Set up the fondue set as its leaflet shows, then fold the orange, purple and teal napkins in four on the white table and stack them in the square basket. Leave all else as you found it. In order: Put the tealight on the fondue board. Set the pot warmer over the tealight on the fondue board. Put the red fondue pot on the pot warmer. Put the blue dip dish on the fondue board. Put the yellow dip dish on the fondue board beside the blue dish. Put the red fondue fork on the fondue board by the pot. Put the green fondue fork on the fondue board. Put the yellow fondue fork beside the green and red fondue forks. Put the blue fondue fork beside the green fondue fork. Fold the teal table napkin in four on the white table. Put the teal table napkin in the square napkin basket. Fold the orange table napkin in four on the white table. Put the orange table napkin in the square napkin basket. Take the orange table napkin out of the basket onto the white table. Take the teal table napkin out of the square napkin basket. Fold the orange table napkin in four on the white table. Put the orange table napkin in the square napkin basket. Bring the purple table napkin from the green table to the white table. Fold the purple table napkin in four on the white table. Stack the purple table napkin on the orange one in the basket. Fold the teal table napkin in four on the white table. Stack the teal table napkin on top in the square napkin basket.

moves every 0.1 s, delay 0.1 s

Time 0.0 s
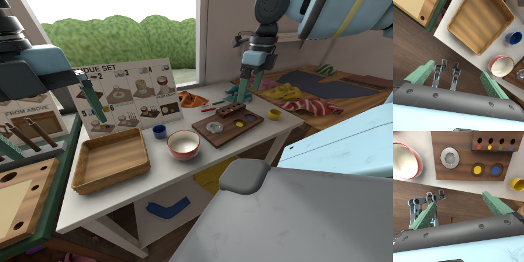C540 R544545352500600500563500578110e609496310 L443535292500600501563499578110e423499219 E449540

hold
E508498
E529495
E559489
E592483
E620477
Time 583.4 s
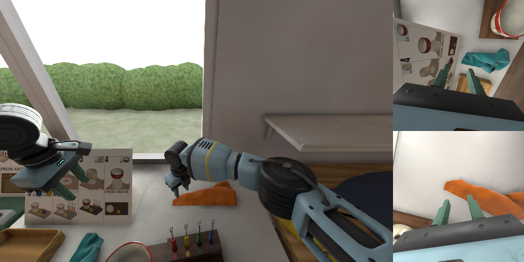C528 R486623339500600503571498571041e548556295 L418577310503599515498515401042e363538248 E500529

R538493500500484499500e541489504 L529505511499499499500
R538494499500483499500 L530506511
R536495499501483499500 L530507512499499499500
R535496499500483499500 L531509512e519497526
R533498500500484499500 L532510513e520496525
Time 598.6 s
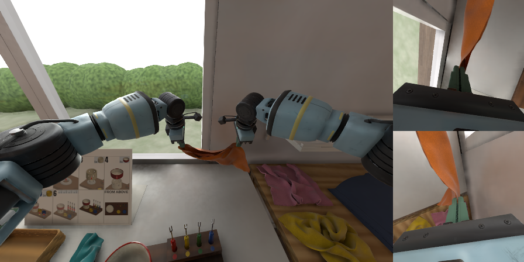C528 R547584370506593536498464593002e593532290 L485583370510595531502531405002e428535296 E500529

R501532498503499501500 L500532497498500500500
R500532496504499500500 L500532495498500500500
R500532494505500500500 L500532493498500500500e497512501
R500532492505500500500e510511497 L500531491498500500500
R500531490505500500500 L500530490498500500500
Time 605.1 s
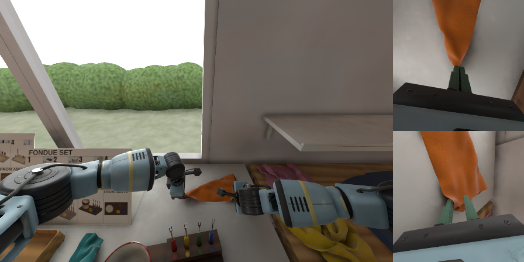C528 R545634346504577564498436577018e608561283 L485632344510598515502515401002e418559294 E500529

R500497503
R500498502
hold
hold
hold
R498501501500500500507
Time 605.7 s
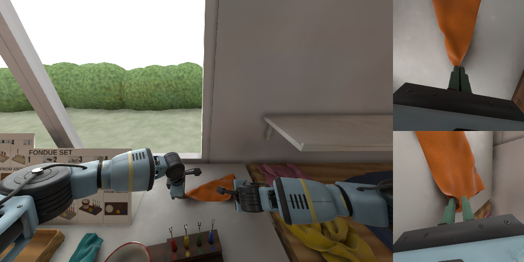C528 R545633347504577564498436577016e608560284 L485632344510598515502515401002e418559294 E500529

R496501502
R494501502
R495500502
R497500501
hold
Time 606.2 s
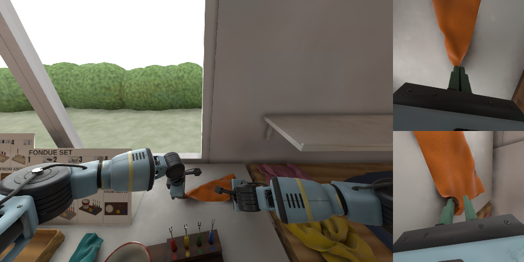C528 R543633348504577564498436577023e606560285 L485632344510598515502515401002e418559294 E500529

hold
R503498496500500500503
R506496490500500500508
R509493486497500500500e511490494
R510492484493500501503
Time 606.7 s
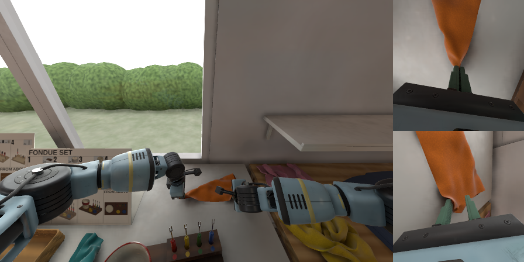C528 R544633346504577564498436577031e608560284 L485632344510598515502515401002e418559294 E500529

R511490483488500502500
R510492483483499502503
R508490486481499502500
R506491489481500502500
R504494493481500502500
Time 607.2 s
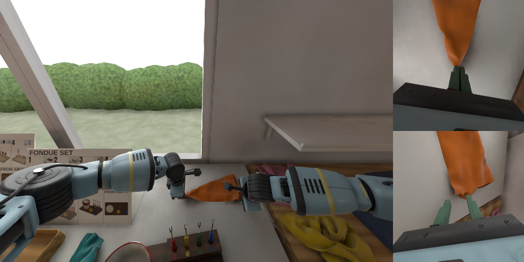C528 R550628338502590544499456590037e614553281 L485633344510598515502515401002e418559294 E500529

R503496496481500501504
R501497498481500500500e488493509
R499497499482500500500
R498498500486500500500
R498499501491500500500
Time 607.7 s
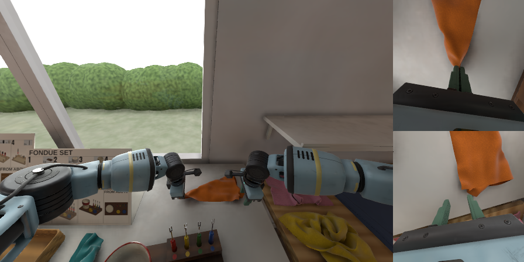C528 R551626335500599511499489599041e609549284 L485632344510598515502515401002e418559294 E500529

hold
R500500500499500500500
hold
hold
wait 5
R499500500504500500500
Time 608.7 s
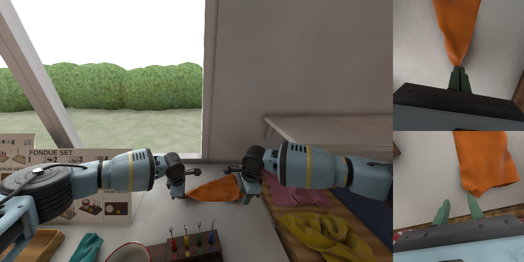C528 R550625335500600503499497600041e607549285 L485632344510598515502515401002e418559294 E500529

R498501499509500500497
R498503499514500500500
R498504500516500500500
R498504500517500500500e510500493
R497504500518500500495e509501494
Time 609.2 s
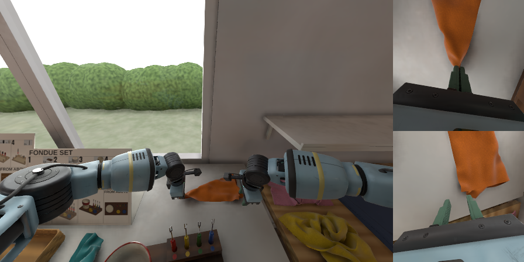C528 R549627335500598521499479598038e611549283 L485632344510598515502515401002e418559294 E500529

R496505500518500500500
R497506501518500500500
R497504502518500500500
R497505502518500500495
R496507502518500500500
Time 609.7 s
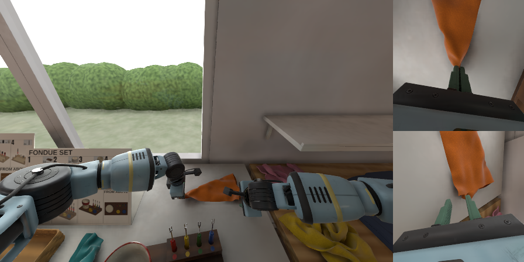C528 R547629336500584555500445584028e614553280 L485632344510598515502515401002e418559294 E500529

R496507503518500500497
R496507503518499500500
R497507504517499500500e496519498
R498507509513500500500e494514501
R498506514508500500500
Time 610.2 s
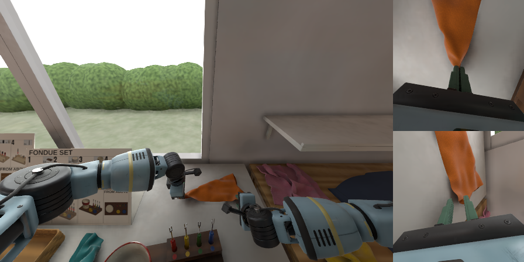C528 R546633337499562578500422562025e614564279 L485632344510598515502515401002e418559294 E500529

R499504514504500500500
R500500511
hold
hold
R500500500
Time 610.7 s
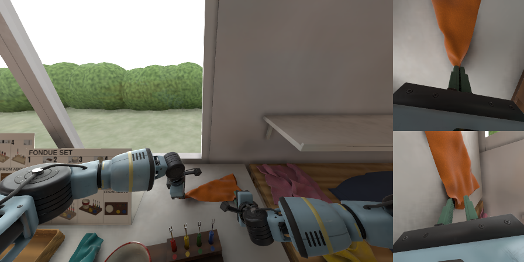C528 R545634343500558581500419558025e612566280 L485632344510598515502515401002e418559294 E500529

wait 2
R502502499
R504503499
R504503499
R504502499
hold
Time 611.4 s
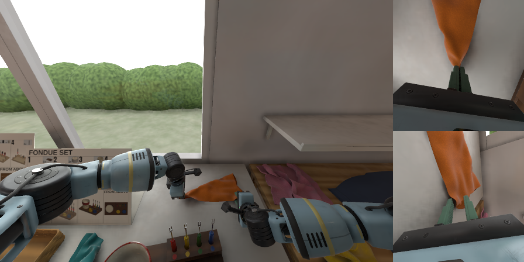C528 R546635342500558581500419558025e612566279 L485632344510598515502515401002e418559294 E500529

hold
hold
R500500503
R499501505
R499501506
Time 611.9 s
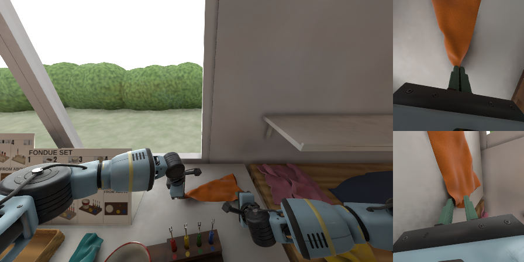C528 R547635343500558581500419558025e613567279 L485632344510598515502515401002e418559294 E500529

R499500506
hold
R500500501
hold
hold
R500499501500500500496
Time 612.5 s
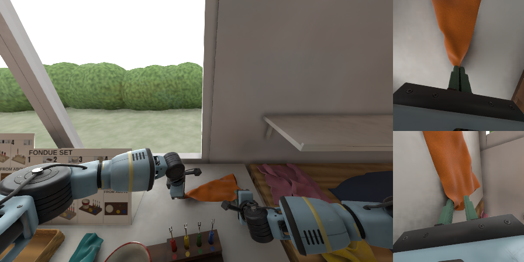C528 R547635345500558581500419558025e612567279 L485632344510598515502515401002e418559294 E500529

R500498502500500500492
R500499504
R499501504
R499501503
hold
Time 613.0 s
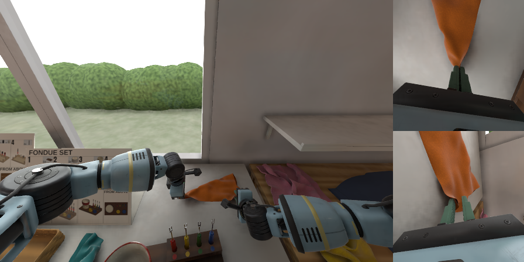C528 R547635346500558581500419558017e612566280 L485632344510598515502515401002e418559294 E500529

hold
hold
R499500499500500500495
R499500499500500500483
R499501499
R500502499
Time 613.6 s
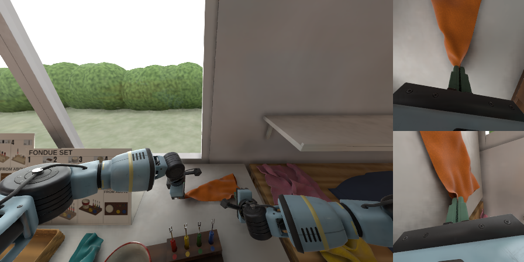C528 R546635346500558581500419558002e611567280 L485632344510598515502515401002e418559294 E500529

hold
hold
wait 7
R500492499497500499500 L500494500
R501483499493500499500e502481503 L499487501
R502475501490501499500e502471505 L499480502
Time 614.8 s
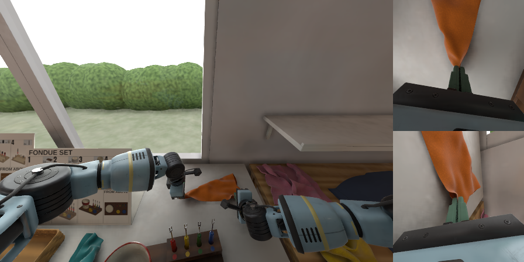C528 R546635346500559580499420559002e611566280 L485631344510598515502515401002e418559294 E500529

R502471501487501498500 L498476502
R502470501486501498500 L499474502
R502468502486501498500 L499472504501500500500
R502468503487501499500 L499471505503500500500e497482500
R502469505488501499500 L498470507505500500500
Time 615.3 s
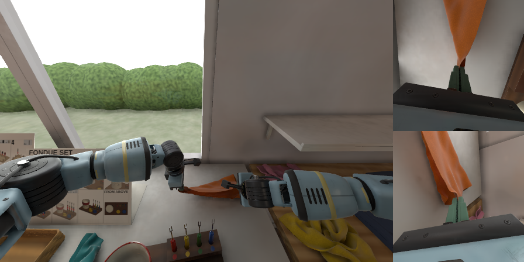C528 R547621346503574568498432574002e612550282 L484620345510598515502515401002e416552294 E500529

R502470507488501499500 L498470508506500500500
R502470508488501498500 L499471509506500500500
R501469510489501499500 L499470511506499500500
R501470511489501499500 L499469512506499500500
R501471511489501499500e485481506 L499469512507500500500e499482499
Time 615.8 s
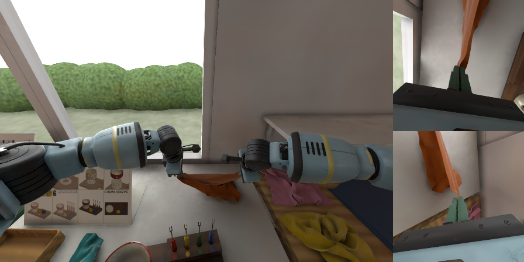C528 R548603350506588548498452588002e609539283 L484602350510596526502526403002e414544293 E500529

R501470511489501498500 L498469512507500501500
R501469512493501499500 L498469513
R501469513 L499470513502500500500
R502470515499500500500 L500470514
R501471515 L500470515
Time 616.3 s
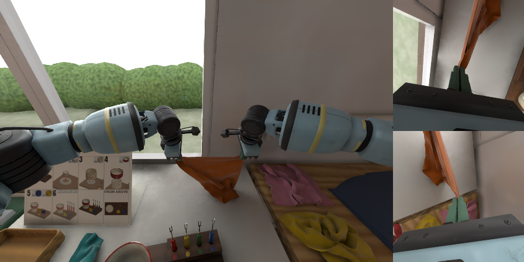C528 R549586357507593535498465594002e602530286 L483585356510594534502534406002e415536293 E500529

R500470516 L499471516
R500470517 L500470517
R500471517e484486503 L500471518e518485501
R501473516 L500473518
R500478513 L500478514
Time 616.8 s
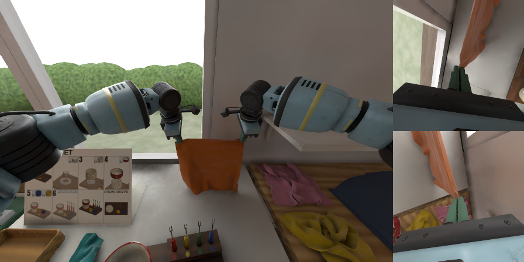C528 R549571365507594534498466594002e595525288 L483570365510594534502534406002e423529294 E500529

R500487508 L500486509
R500493504 L500493505
hold
hold
hold
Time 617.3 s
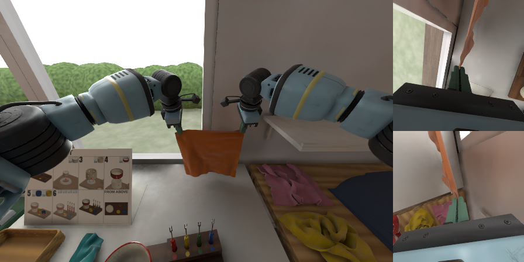C528 R549564370508594534498466594002e590522289 L483563369510593534502534406002e428527294 E500529

hold
hold
hold
hold
hold
